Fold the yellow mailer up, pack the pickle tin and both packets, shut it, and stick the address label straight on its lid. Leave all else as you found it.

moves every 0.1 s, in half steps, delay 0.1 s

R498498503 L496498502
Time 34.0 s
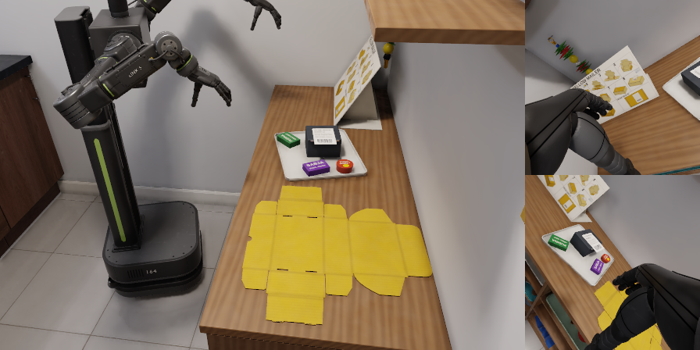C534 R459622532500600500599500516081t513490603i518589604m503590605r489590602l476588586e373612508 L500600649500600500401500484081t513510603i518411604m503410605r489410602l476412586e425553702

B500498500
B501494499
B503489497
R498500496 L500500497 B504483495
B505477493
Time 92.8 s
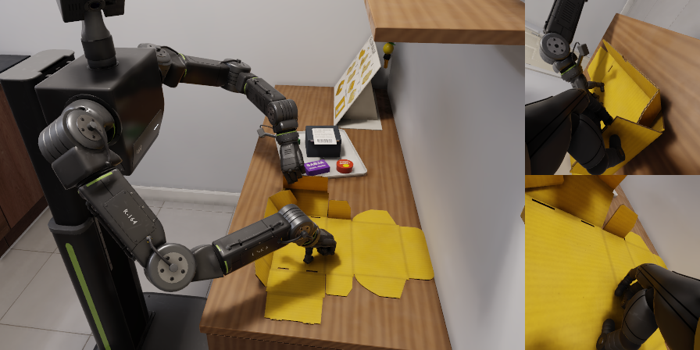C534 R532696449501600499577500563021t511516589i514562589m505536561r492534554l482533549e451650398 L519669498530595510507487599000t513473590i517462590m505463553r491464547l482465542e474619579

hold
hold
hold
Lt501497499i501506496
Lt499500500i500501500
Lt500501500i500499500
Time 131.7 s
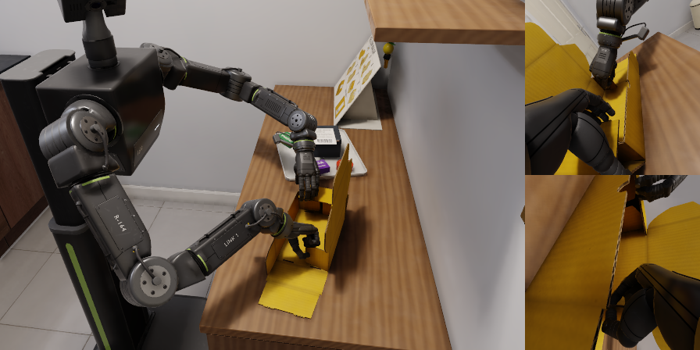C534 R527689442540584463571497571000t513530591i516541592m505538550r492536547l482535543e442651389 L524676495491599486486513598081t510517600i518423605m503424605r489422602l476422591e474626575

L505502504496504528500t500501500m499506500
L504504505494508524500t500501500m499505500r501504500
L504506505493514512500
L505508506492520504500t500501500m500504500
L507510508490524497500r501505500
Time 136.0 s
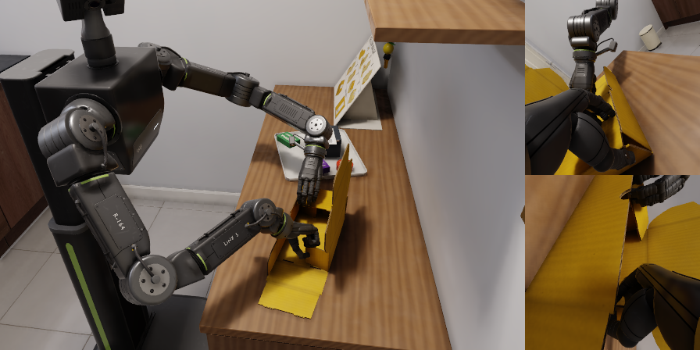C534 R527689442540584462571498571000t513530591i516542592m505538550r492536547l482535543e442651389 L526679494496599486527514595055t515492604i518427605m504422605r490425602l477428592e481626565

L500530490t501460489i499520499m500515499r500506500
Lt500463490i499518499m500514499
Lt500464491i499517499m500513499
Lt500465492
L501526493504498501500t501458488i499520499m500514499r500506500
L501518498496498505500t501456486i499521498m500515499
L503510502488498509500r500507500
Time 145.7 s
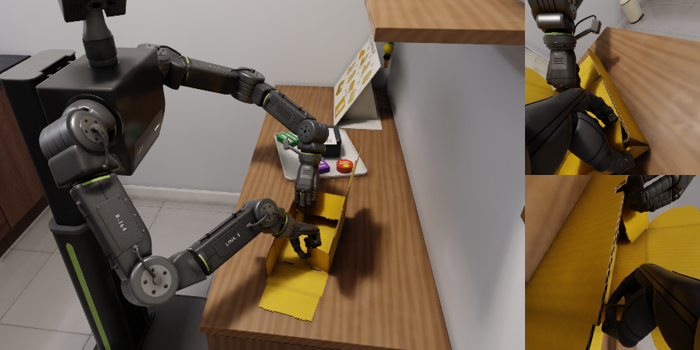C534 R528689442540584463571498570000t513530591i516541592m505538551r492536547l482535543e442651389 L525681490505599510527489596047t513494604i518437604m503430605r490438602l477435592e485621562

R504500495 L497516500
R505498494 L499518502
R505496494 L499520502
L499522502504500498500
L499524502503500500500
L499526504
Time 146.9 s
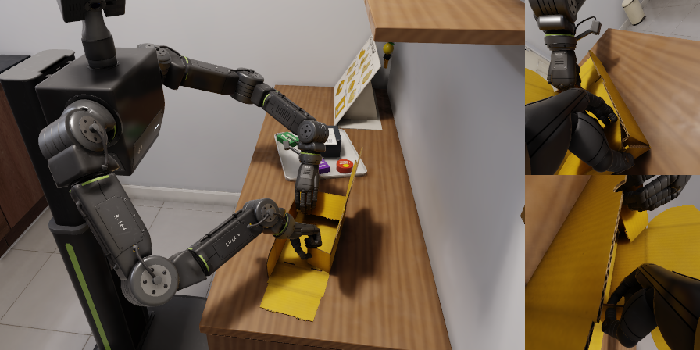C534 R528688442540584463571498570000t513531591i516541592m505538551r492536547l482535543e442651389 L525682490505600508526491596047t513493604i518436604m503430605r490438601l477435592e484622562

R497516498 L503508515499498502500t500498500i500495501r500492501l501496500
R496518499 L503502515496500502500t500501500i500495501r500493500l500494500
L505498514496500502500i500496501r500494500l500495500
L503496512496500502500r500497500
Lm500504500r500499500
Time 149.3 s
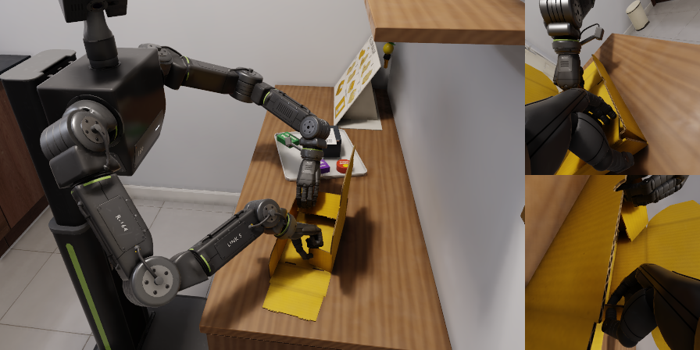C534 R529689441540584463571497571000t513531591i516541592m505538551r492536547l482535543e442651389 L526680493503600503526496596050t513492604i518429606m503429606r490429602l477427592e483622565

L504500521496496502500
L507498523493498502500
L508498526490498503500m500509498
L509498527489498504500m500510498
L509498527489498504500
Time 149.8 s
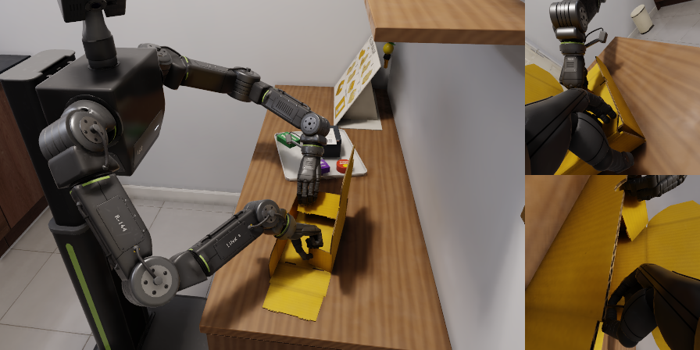C534 R529689441540584463571497571000t512531591i516542592m505538551r492536547l482535543e442651389 L527679496501600497525503597052t513492604i518428606m503427606r490429602l477427592e481623568

L509498525492500504500m500511498
L507498523493500502500i500502499m500512498
L507498521495500504500i500503499m500513498
L505502516
Li500503500m500514498
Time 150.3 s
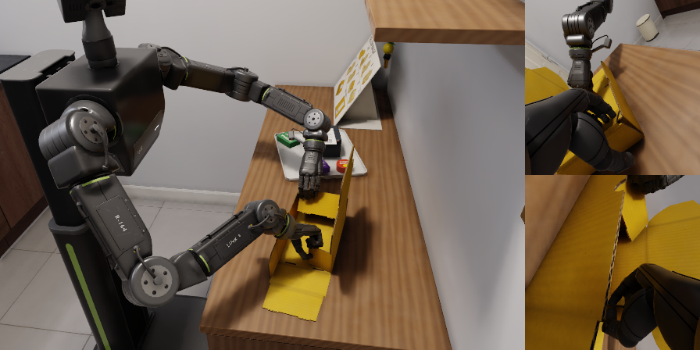C534 R529689441540584463571497571000t512531591i516541592m505538551r492536547l482535543e442651389 L528678500499599490525510596052t513492604i518429605m503426605r490429602l477427592e480623569

hold
L502504507503498500500m500515497
hold
Li500503501m501516497
hold
R497514498500500503500 L502506507m500516497
R500510497501500506500 L501508506i500503500
R501508498501500508500 L500508503
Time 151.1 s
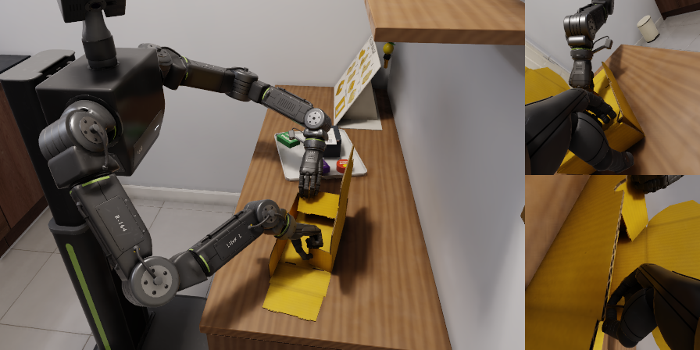C534 R529689441540584463571498571000t512530591i516541592m505538551r492536547l482535543e443651389 L528677500499599490525510596051t513492604i518429606m504428605r490429602l477427592e480623569

R504504498503502510500 L500508503i500503500m500516498
R505500496503502510500 L500508503
R506496495503502510500
R506496495
R505496496501500506500
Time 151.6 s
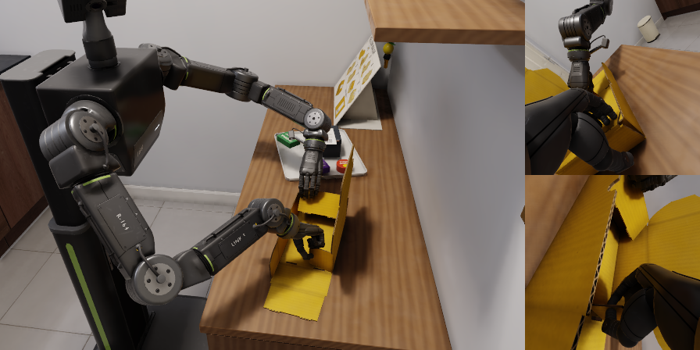C534 R530688441534587465571501571000t512530591i516542592m505538551r492536547l482535543e445649389 L528677499499599490525510596047t513492604i518432606m503432604r490429602l477427592e480623569

Li500499500
Lm500511499
Li500498500m501510499
Lm501509499
Rt504519487i504483485
Rt501507497i501493496m500500501 L498508503m501508500
Rt500499500i500501500m500500501 Lm500507500
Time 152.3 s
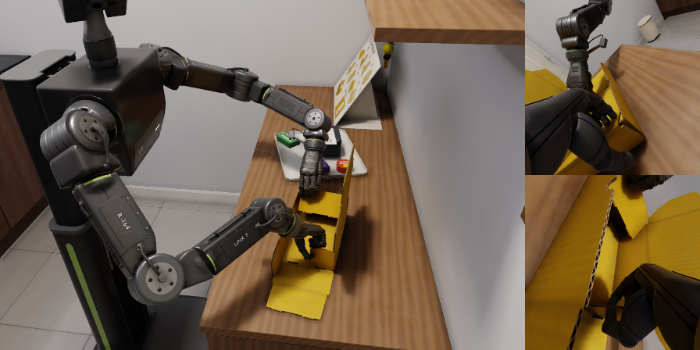C534 R530688441533588465571501571000t512530591i516542592m505538551r492536547l482535543e445649389 L528677499499599490525510596048t513492604i518430606m503433605r490429602l477427592e480623570

Rt500499500m500500501
R498496499t500498499i499502500m500500499 L498508503m500505500
R493480499t500498499i499503500
R487460497t501495499i499507500m500500501r500500501l500500501 Lm501504501
R481434495501500498500t501491501i498513500m500498506l500499503 Lm501503501
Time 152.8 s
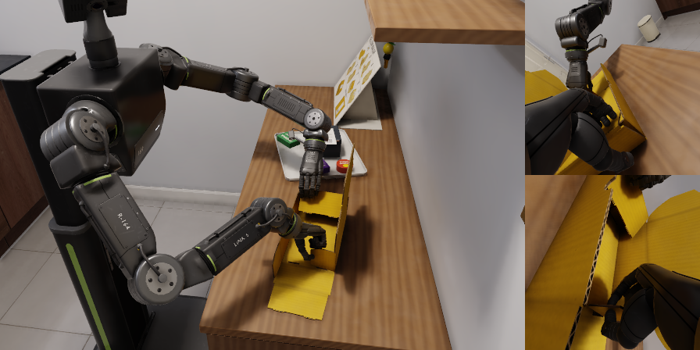C534 R529687440533588465571502571002t512527591i516544592m505538551r492536547l482535543e445648388 L528677499499599490525510596048t513492604i518430606m503433605r490429602l477427592e480623570

R480416497504500498500t501488500i498516499m500499506r500498505l501498506 Lm501502501
R489406511515496494500t500486501i498518499m500499508r500499503 Lm500501501
R502408527527490491500t499489500l500500503
R515416542538488487500t499495500m500500505r500499503l500500502 Lm500500501
R523428548541486486500t500500499 Lm500500501
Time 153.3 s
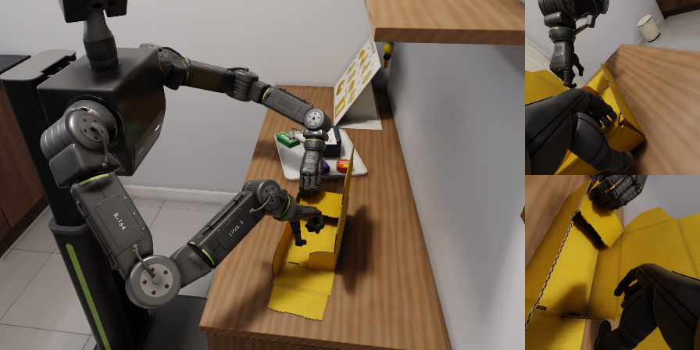C534 R528669443537589475568492572028t512510592i513566591m505536560r492534551l482533548e446645383 L528677499499599490525510596048t513492604i518430606m503432605r490429602l477427592e480623570

R530442553542486485500t500501499 Lm500499501
R536454555542486485500r500500502l500500501
R539466558542486485500 Lm500500501
R538474555538488487500t501500500
R535486537527492491500
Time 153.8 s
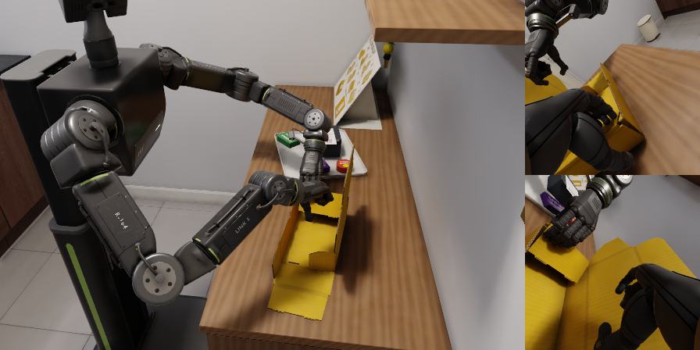C534 R535658455548588506559463572028t512511591i513567591m505537562r492533555l482533550e448645387 L528678499499600490525510596050t513492604i518430606m503430606r490429602l477427592e480623570

R532494514 Lm500501500
R528500499
R528502494
R527502491 Li500499499
R527502491
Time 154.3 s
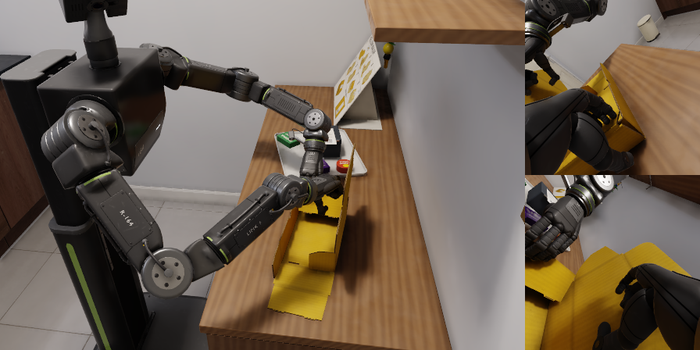C534 R542657458550585515556455570028t513511591i513567591m505537562r492533555l482533550e452644389 L528678499499600490525510596050t513492604i518430606m503429605r490429602l477427592e480623570

R527502491 Lm501501500
R526502492
R526500492 Li500501501
R525500491 Lm500502500
R518502493 Lm500503500
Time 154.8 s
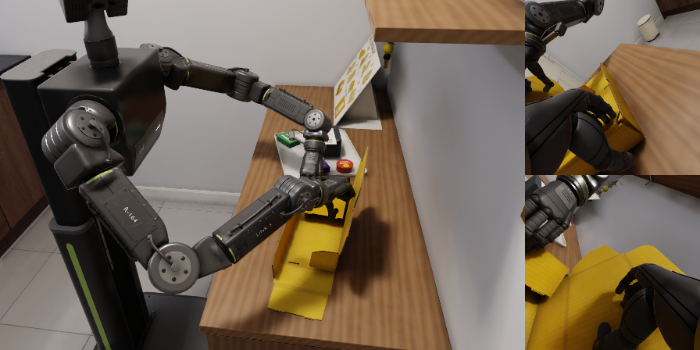C534 R548658456550585515556455570028t513511591i513567591m505537562r492533555l482533550e455642390 L528678499499600490525510596051t513492604i518429605m504428605r490429602l477427592e480623570

R508500496
hold
Rl501500500
hold
Lm500504500
hold
Li500501499
R496498502
hold
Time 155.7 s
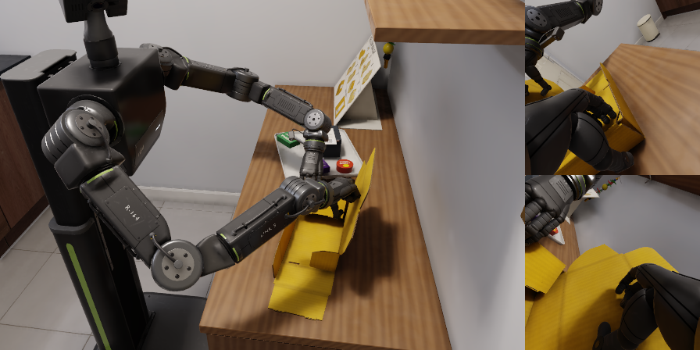C534 R550658456550585515556455570028t513511591i513567591m505537562r492533555l483533550e455641390 L528678499499600490525510596050t513492604i518429605m503429605r490429602l477427592e480623570

Rl499500500 Lm500504500
R497498500
R497498500 Li500500501m500504500
hold
hold
hold
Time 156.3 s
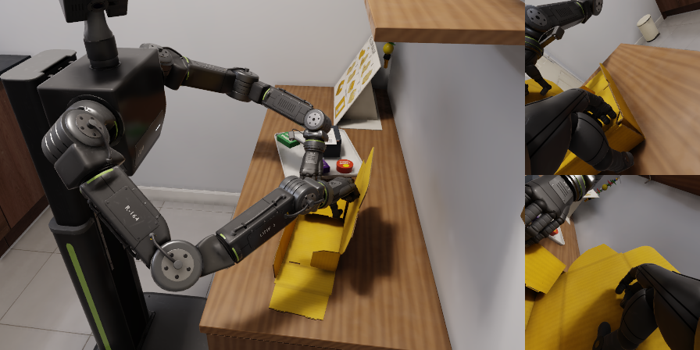C534 R550658456550585515556455570028t513511591i513567591m505537562r492533555l482533550e455641390 L528678499499600491525510596050t513492604i518429606m503429605r490429602l477427592e480623570

R477502490490496500500 L496504495t500496500m500502500r500504500l500503500
R456504481477490500500l501500500 L496504489t500495500m500501500r500505500l500504500
R436508471467486500500 L495504486503498500500t500495500r500505500l500504500
R430512463462484501500 L495504486t500499500r500503500l500503500
R432520457460484502500 L499504489504498498500t500494500i500504500m500502500r500502500
R437528454460484502500 L499506489504498498500
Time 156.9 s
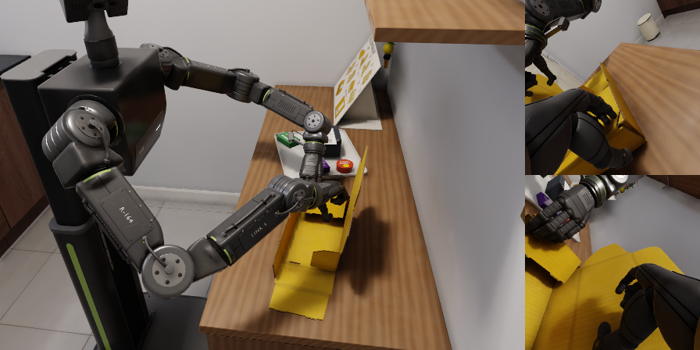C534 R540660451550587503550469581028t513511591i513567591m505537562r492533555l483533550e451639381 L528679497499600491524509597045t513488604i518430606m503430605r490434602l477432592e480624568

R445538450460484502500 L500506490504498498500
R453546446460484502500 L501506488503496500500t500495499i500504500m500504500r500501500l500503500
R465564450463486502500 L503506490503496500500t500495499i500505500m500505500l500504500
R477582457470488502500 L502506491504496498500t500495499i500505499r500501500l500504500
R492590471480492503500e490508500 L499504494t500505501i500502500l500499500
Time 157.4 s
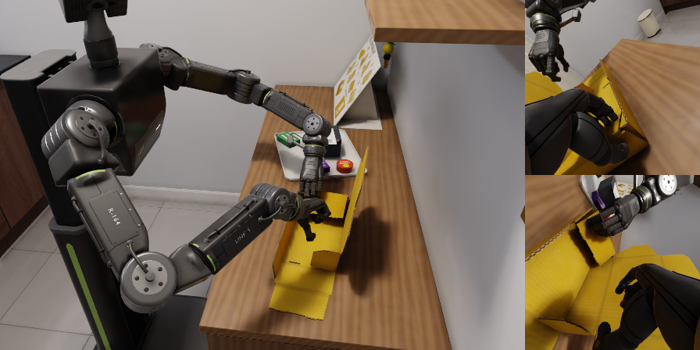C534 R530669440550585484541493591028t513511591i513567591m505537562r492533555l483533550e445636374 L528680495499600494522506597032t513480604i518436606m503434605r490435602l477436592e481624567

R502588484e497514510 Lt500506501m500503500
R508574493 Lt500507501
R507558498 Lt500503500
R504534498 Lt500501500
R501516498 Lt500499500
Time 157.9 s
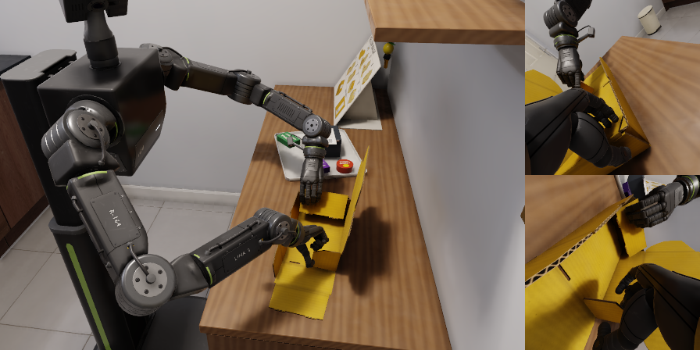C534 R531685437549585480538499592028t513511591i513567591m506536560r492533555l483533550e444639376 L528680494500600495521505598037t513486605i518437606m503436605r490436602l477435592e481624567

hold
hold
hold
hold
R492478504r500501501 Lt500496500i500502500r500505500l500504500
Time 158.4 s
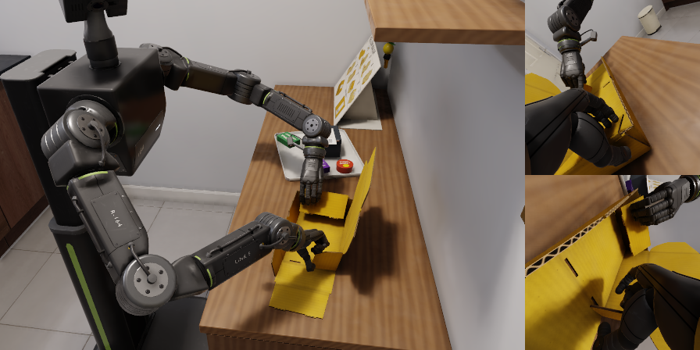C534 R531687436549585480538499592028t513511591i513567591m505537562r492533555l483533550e445639377 L528680494500600495521505598036t513485605i518437606m503436605r490436602l477435592e481624567

R486456505501502498500 L498500499t500491498i500505499m500502499r500507500l500506500
R481438505507510501500 L501502498499502502500
R478438506514520501500 L503502500496502502500t500501500i500501500m500502500r500498500l500498500
R479452507522530504500 Li500499500
R482468507526536502500
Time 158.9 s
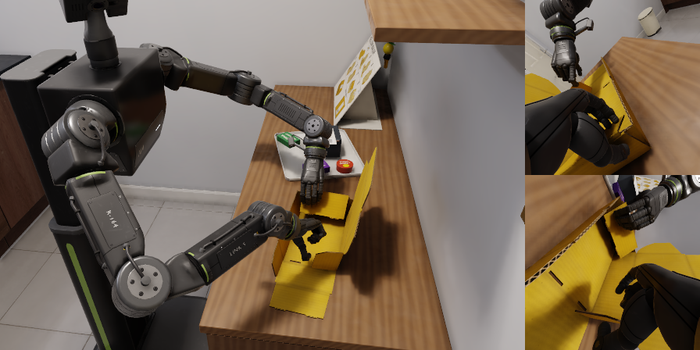C534 R527676437547586481547493588028t513511591i513567591m505537562r492534556l483533550e442639375 L529680494499600493522507597032t513483604i518439605m503438605r490439602l477437592e481624566

R485480506528538504500 Li499499500
R488486506529538502500
R488490506529540505500 Lt500499500
R489492504528540504500
R488492503528540504500 Li501500500m500501501
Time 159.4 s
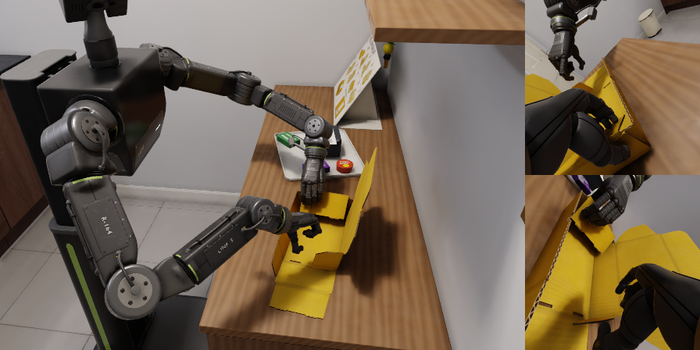C534 R525674439540591488570479568028t513511591i513567591m505537562r492534556l483533550e437645378 L529681494499600493522507597033t513483605i517438605m504438605r490438602l477436592e481625566

R488494503529540502500
R488494503529540502500 Lm500502500
R489496504529540502500
R489496504528540504500
R489496504528540504500
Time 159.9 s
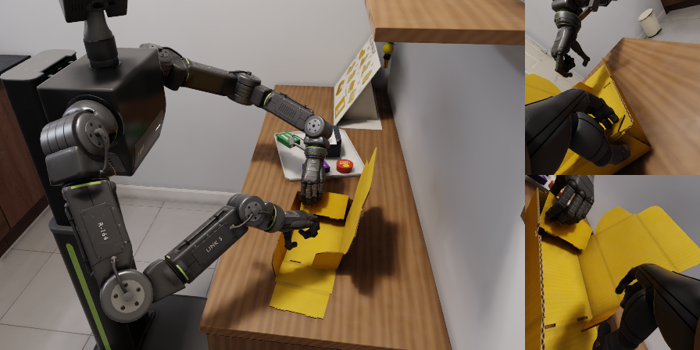C534 R522673440535594497586469539028t513511591i513567591m505537562r492534556l483533550e430653384 L529681494499600493522507597033t513483605i518438605m504438606r490438602l477436592e481625566

R489494504528540504500
R489494504529540502500
R488496503528540504500
R488496503529540505500 Lm499503500
R488496503529542505500
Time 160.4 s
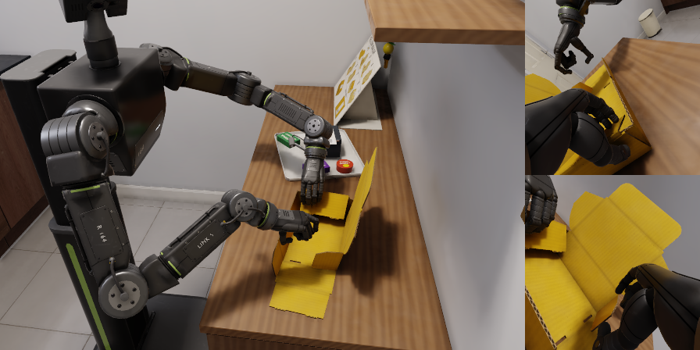C534 R520672441533594507594467506028t513511591i513567591m505537562r492534556l483533550e425661394 L529681494499600493522507597033t513483605i518438605m503438606r490438602l477436592e481625566

R488496503528540504500 L500500500
R490498503519528502500 Lm500503499
hold
hold
hold
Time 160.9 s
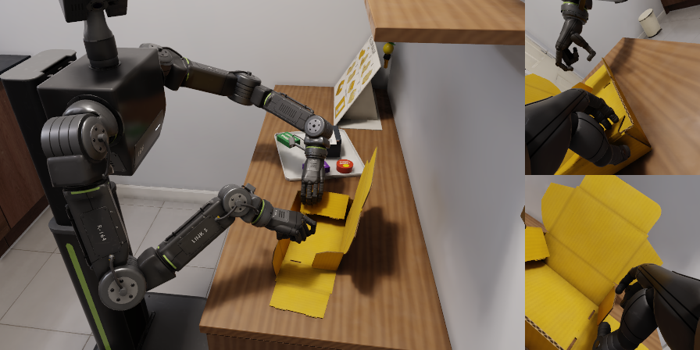C534 R519671441533593513594469484028t513511591i513567591m505537562r492534556l483533550e422664401 L529681494499600493522507597033t513484605i518438605m503439605r490438602l477436592e481625565

hold
Rt500497503i500506502m499501504r500499501
Rt501486509i500520505m498510521r500499510l500499504 Lm501502499
Rt501474508i503534501m498539534r497519535l499505524
Rt500466499i505532497m498566525r496555539l495533538
Rt499471491i504520495m500564507r495571522l492568519 L497500500t500498500
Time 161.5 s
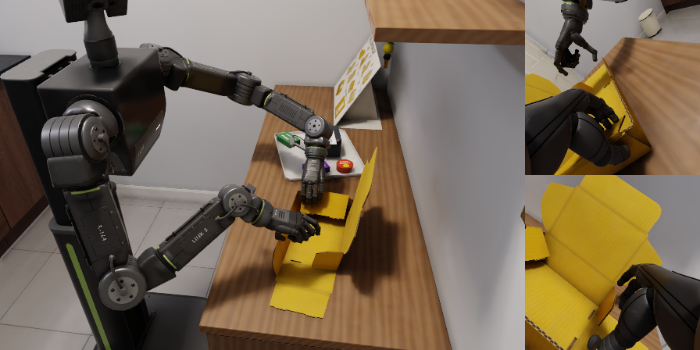C534 R519671441533594513594469484081t514487600i515599594m503571597r489550590l482537575e422664401 L529681494499600493522507597033t513484605i518438605m504438605r490438602l477436592e481625565

Ri502511496r499557501l492565499 Lm500502500
Rr502530490l496539484 Lt500498499
Rt499498497r502512493l500512490
R500502500l500506493
R500512500499502504500
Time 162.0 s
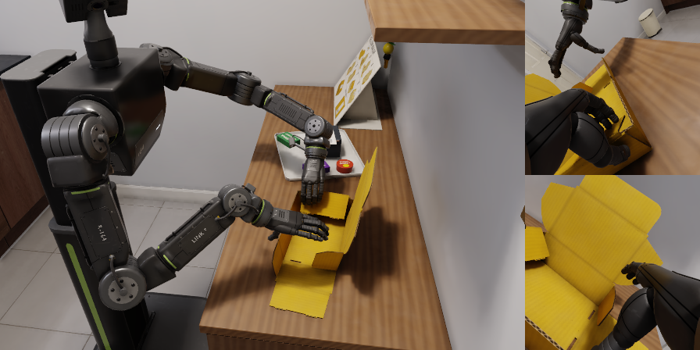C534 R519672441533594513594469484081t513469590i517610590m504610591r489610588l475603572e422664401 L529681494499600493522507597033t513483604i518438605m504438605r490438602l477436592e481625566

R502526501497502508500i500500499e510498500
R503536500496502512500e510498503
R503540500496502512500e512498504 Lt499498500
R501536498496502512500
R501528498495502509500 Lm500501500
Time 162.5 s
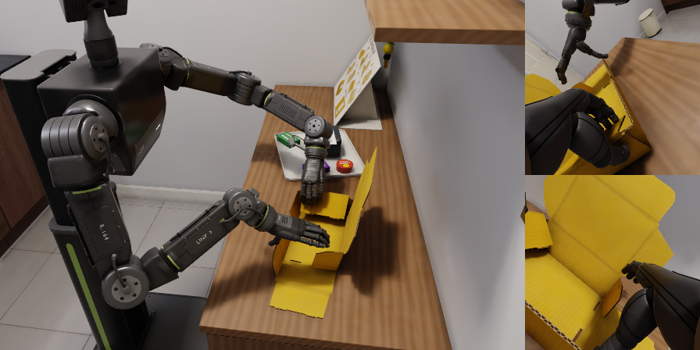C534 R519679441526596510596476483081t513469589i517610589m504610591r489611588l474605570e424664402 L529681494499600493522507597033t512483604i518438605m504439605r490438602l477436592e481625566

R501522498 Lt500497500
R501520498498502503500
hold
Rt499500500
hold
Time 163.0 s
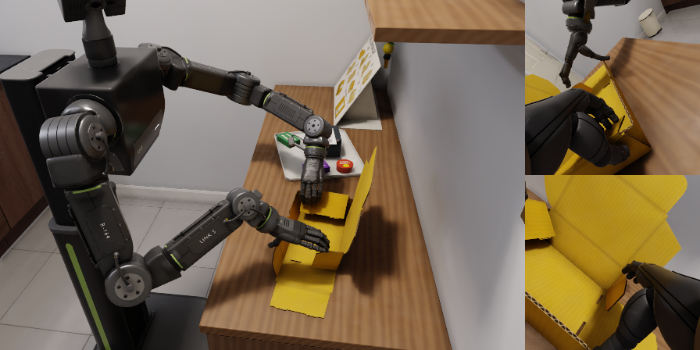C534 R519680441522597509596480483081t513469589i517610589m504610591r489611588l474605570e425664403 L529681494499600493522507597032t512483604i518438605m503438605r490438602l477436592e481625565

R503514500500500497500
hold
hold
Lt501497500
R504508498t499506505i500494505m500494505r500495505l502495506
R507500498500500497500t500511509i500489509m500489509r500489509l502491510
